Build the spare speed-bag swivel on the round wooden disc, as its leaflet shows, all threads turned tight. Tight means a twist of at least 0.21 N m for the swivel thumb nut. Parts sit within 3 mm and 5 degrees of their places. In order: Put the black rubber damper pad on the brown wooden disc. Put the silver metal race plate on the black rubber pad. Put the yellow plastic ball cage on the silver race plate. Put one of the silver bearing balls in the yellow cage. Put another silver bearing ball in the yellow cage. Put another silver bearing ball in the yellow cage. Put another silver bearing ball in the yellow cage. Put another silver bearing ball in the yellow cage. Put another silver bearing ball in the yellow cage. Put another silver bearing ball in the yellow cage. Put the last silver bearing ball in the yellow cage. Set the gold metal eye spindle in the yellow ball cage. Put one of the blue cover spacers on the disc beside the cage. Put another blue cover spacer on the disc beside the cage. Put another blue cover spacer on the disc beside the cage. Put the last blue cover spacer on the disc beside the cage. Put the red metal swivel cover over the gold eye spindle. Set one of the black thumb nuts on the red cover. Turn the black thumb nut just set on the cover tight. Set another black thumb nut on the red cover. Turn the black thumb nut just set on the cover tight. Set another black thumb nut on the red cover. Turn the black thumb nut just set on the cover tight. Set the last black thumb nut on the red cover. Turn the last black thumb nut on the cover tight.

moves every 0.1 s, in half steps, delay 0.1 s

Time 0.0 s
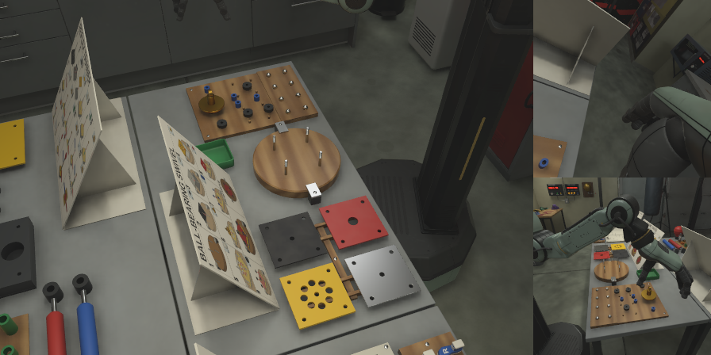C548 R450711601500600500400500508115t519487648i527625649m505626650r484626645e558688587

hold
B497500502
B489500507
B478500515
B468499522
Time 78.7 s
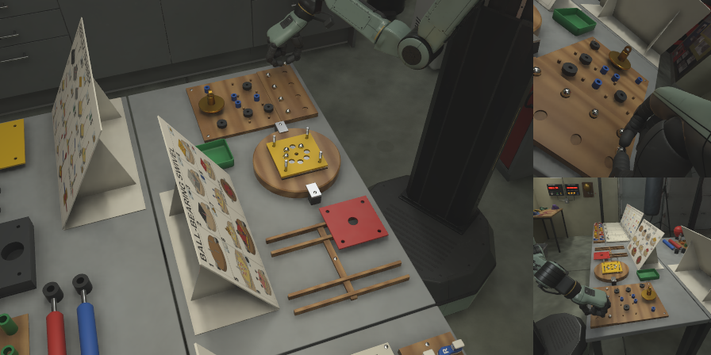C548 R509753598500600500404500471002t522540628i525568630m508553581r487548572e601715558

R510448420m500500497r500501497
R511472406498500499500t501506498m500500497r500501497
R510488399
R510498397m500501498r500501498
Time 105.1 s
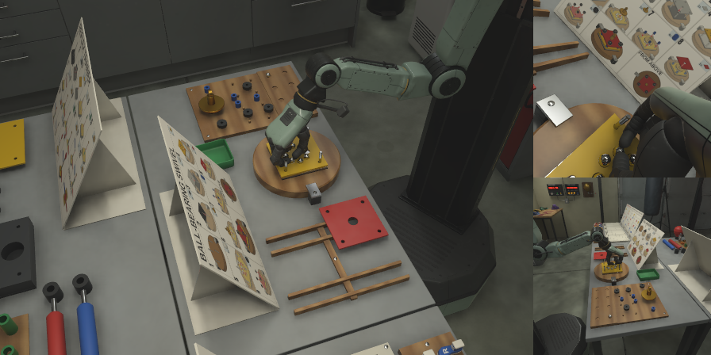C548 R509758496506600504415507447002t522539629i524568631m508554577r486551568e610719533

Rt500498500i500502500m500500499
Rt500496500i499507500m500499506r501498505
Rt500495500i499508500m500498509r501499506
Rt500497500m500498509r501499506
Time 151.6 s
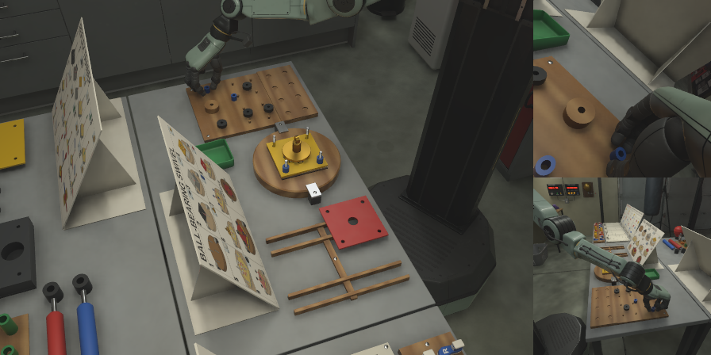C548 R449762580500600500411500455018t520537648i531574650m508574650r486548580e549678568

Rt500504500i500495500m500495500
Rt500504500i500495500m500495500
Rt500504500i500495500m500495500
Rt500501500i499499500m500499500
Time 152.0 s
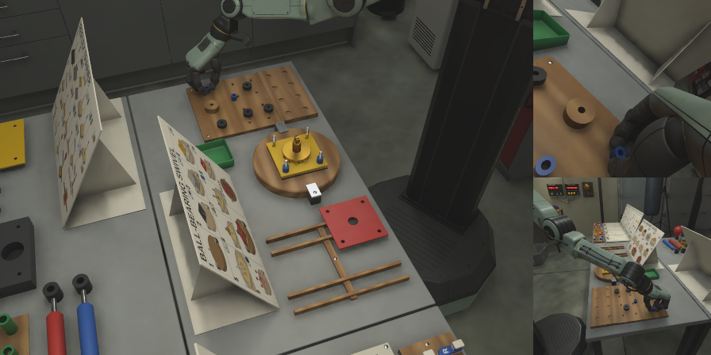C548 R449762580500600500411500455009t519540649i531569650m508568650r486548580e549678568

Rt501505499i499498499m500499499r500501498
Rt501509497i499497498m500497498r500500496
R500498500t501510497i499495498m500496498
R500484500t501511497i499494498m500494498r500500496
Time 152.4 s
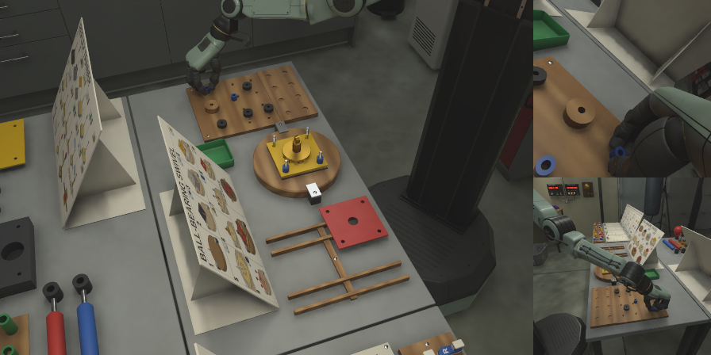C548 R449762580500600500411500455007t520541648i531568650m508568650r487548577e549678568

R500464500r500500497
R501444498r500500497
R503432497r500501497
R510432487
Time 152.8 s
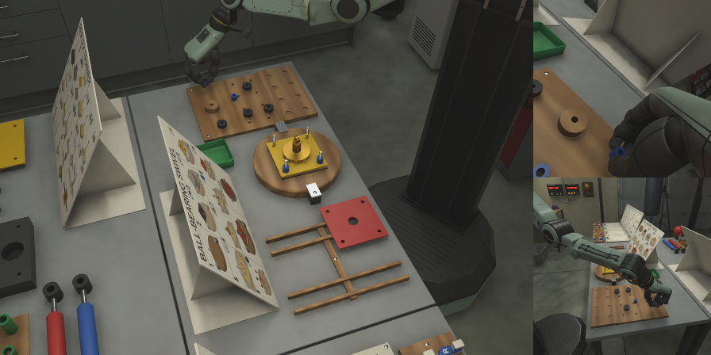C548 R449750580500600500411500455007t519541649i531568650m508567650r486549573e553683566

R519438473r500501497
R525444463
R535458449m499495497r500501497
R546472436
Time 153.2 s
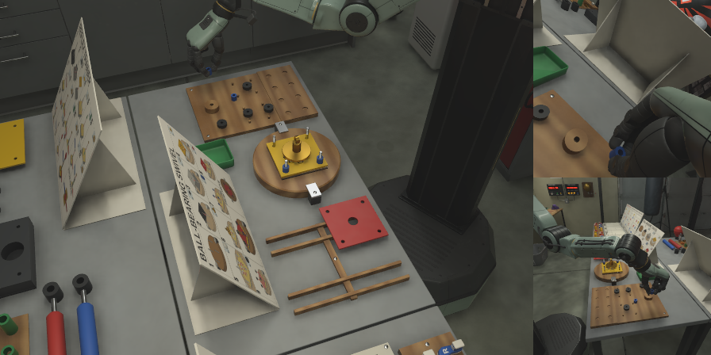C548 R455738572499600500411500455007t519541649i531568650m508567650r486550570e560692561

R552486428
R557494421m500496498r500502498
R561500414
R561502414
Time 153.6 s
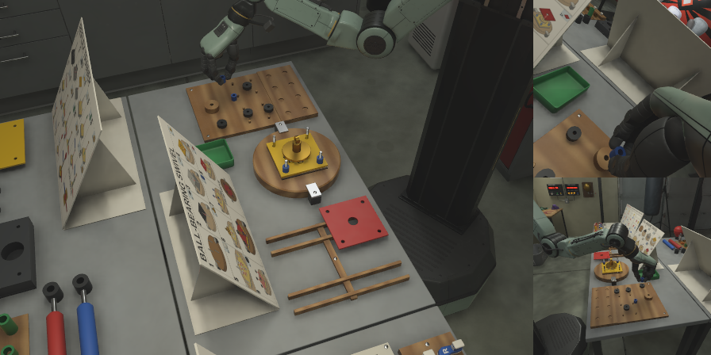C548 R467736555499600501411499455007t519542649i531568650m508567649r486552567e572704551

R561502414
R561502414
R561502414
R559500414
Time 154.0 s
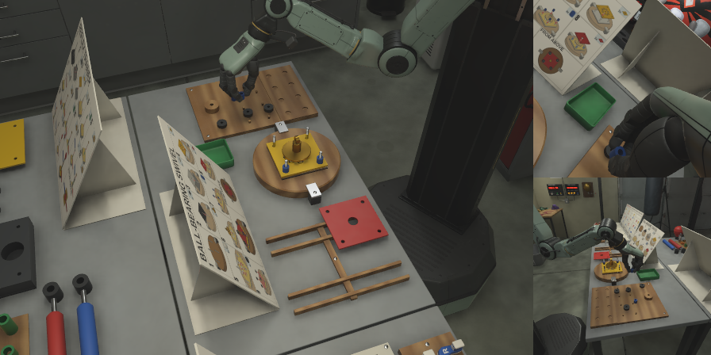C548 R481736536499600500411500455007t519542649i531568650m508567649r486552567e585711542

R561500414
R561502414
R557506421
R550516432
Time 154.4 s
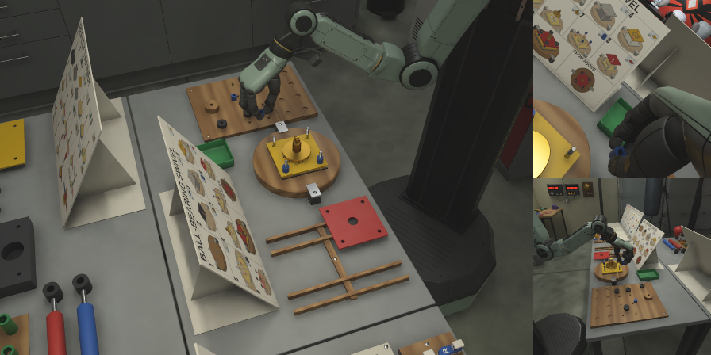C548 R494736517500600501411500455007t519542649i531568650m508567649r486552567e597716536

R537526450
R518532475
R505530493
hold
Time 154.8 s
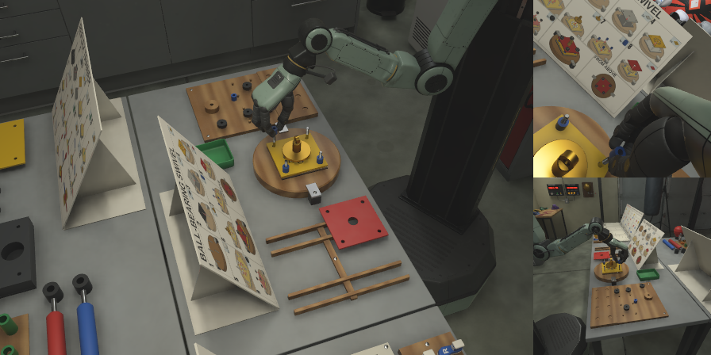C548 R499743510500600500411500455007t519542649i531568650m508567649r486552567e603718535

hold
R500500500
hold
R500502500
R500506500
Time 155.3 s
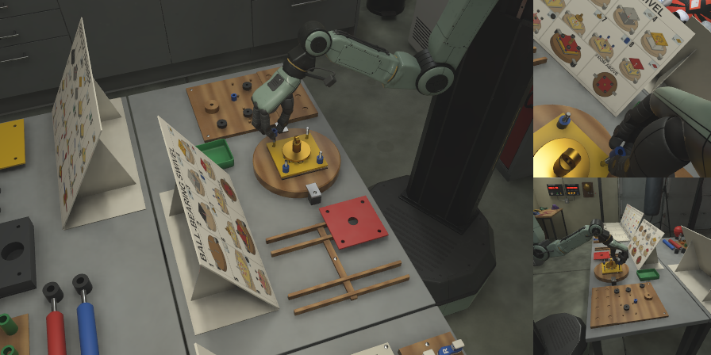C548 R499743510500600500411500455007t519542649i531568650m508567649r486552567e603718535

R500510500
R502510501
R502510501
R500510500
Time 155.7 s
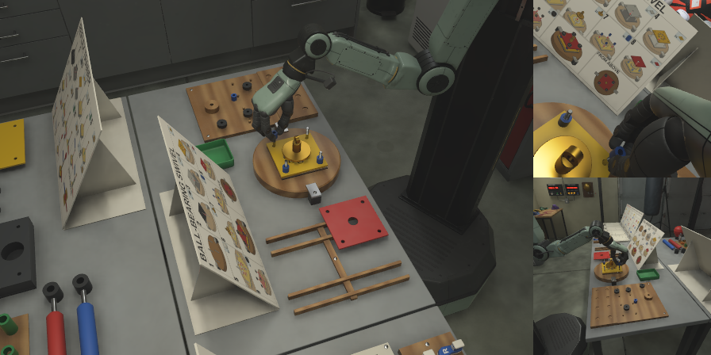C548 R499745510500600500411500455007t519542649i531568650m508567649r486552567e604718535

R500510500
R500510500
R500510500
R500510500
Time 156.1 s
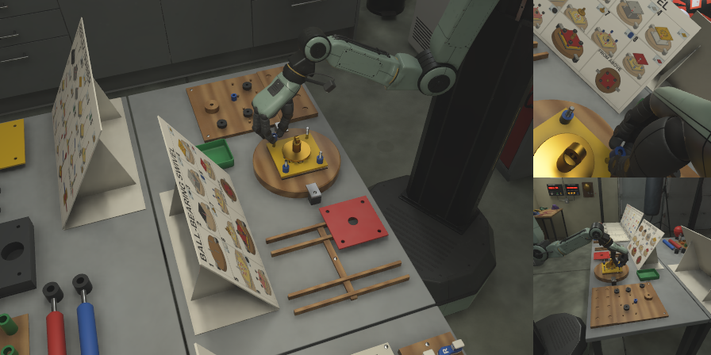C548 R499748510500600500411500455007t519542649i531568650m508567649r486552567e605718535

R500510500
R500510500
R500510500
R500510500
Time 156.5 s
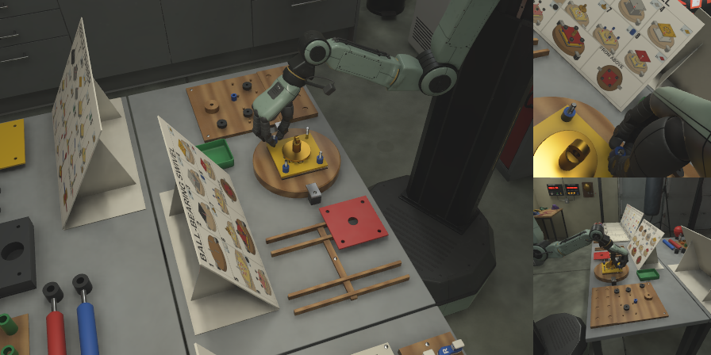C548 R499750510500600500411500455007t519542649i531568650m508567649r486552567e606718535

R500510500
R500510500
R500510500
R500510500
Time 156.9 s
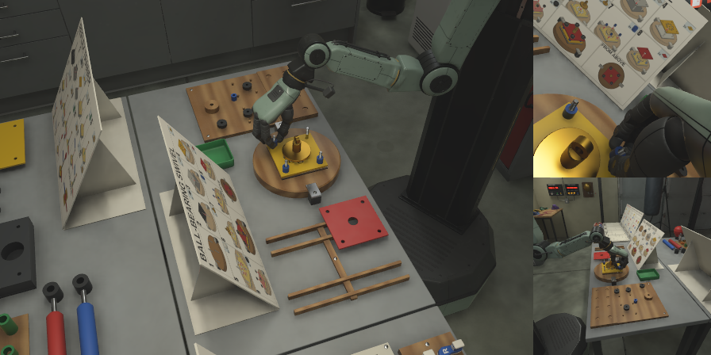C548 R499753510500600500411500455007t519542649i531568650m508567649r486552567e606718535

R500508500
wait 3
Rt501506498i499497499m500498499
Rt500501500i500499500m500499500
Rt500499500i500501500m500501500
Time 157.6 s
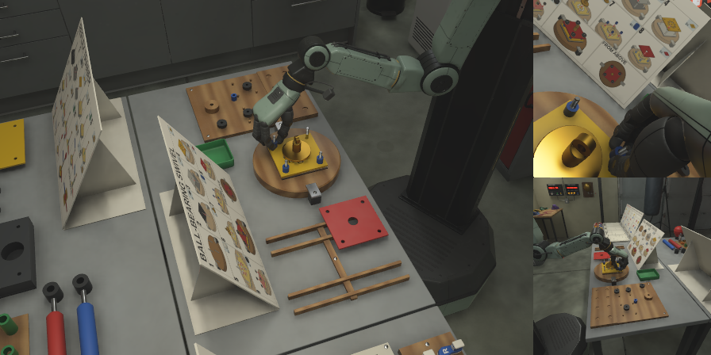C548 R499754510500600500411500455007t520541648i531568650m508567650r486552567e606718535

hold
Rt500499500i500501500m500501500
Ri500501500m500501500
Rt500496500i500505500m500505500
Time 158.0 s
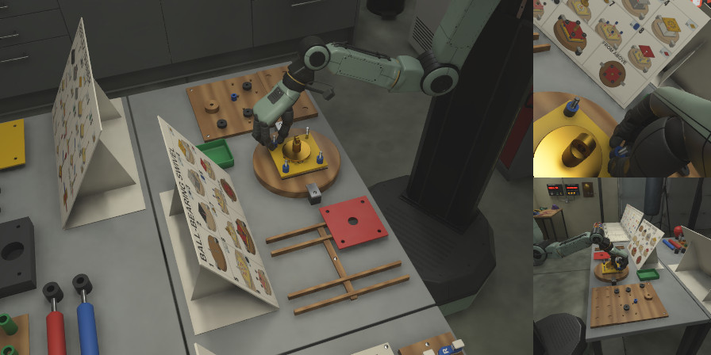C548 R499754510500600500411500455010t519539649i531570650m508569650r486552567e606718535

Rt500492499i500511499m500512499r500498505
Rt500492500i499510500m500511500r500498506
Rt500496500i499506500m500506500r500499506
Rr500499507
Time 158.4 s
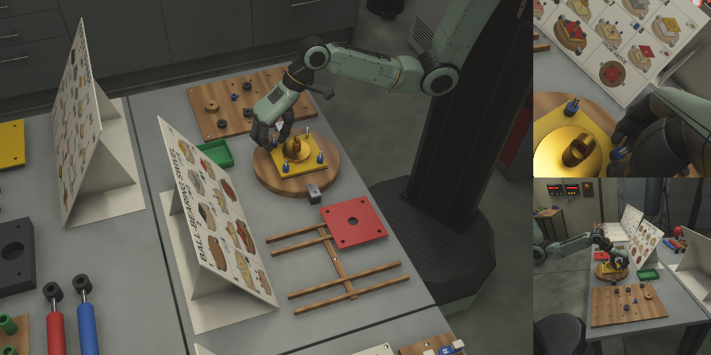C548 R499754510500600500411500455028t519532648i531580650m508580649r486550572e606718535

Rr500499506
R500492500r500498505
R500472500
R499446502
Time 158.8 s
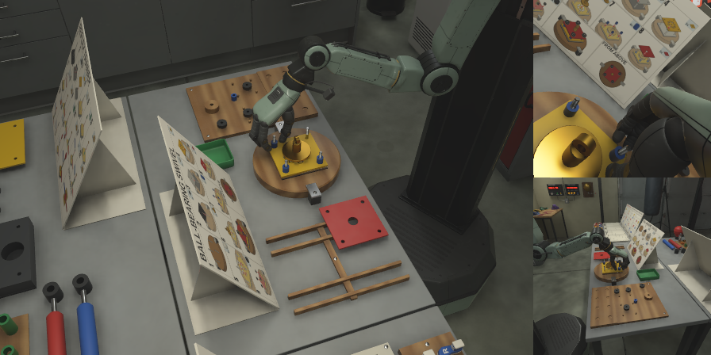C548 R499752510500600500411500455029t519532649i530580650m508580649r486549579e606718535

R498422506500502500500r500500501
R486426525500508500500
R470460559501520498500
R457488582499528497500
